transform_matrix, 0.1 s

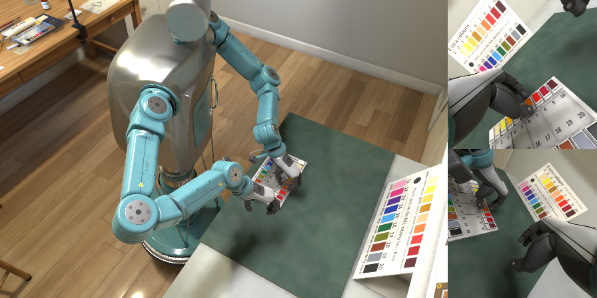R 399 -267 122, 0 0 -100, 97 23 0, 44, tips 15 17 124, 21 76 125, 4 76 126. L 463 -97 48, 0 0 -100, -96 27 0, 21, tips 15 -29 125, 21 -64 125, 4 -65 125. Base. Camera 446 -887 1102, -17 64 -75, 96 27 1
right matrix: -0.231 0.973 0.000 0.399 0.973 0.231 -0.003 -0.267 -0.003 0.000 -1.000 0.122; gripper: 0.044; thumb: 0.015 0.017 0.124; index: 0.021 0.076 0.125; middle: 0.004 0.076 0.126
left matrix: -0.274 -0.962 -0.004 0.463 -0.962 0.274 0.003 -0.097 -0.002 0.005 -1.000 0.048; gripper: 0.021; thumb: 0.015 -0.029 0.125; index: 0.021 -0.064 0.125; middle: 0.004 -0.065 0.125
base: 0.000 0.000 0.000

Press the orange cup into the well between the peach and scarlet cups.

right matrix: -0.231 0.973 0.000 0.399 0.973 0.231 -0.003 -0.267 -0.003 -0.001 -1.000 0.122; thumb: 0.016 0.017 0.124
left matrix: -0.275 -0.961 -0.006 0.463 -0.961 0.275 0.004 -0.097 -0.003 0.007 -1.000 0.046; gripper: 0.019; thumb: 0.015 -0.030 0.125; index: 0.021 -0.063 0.125; middle: 0.004 -0.064 0.125
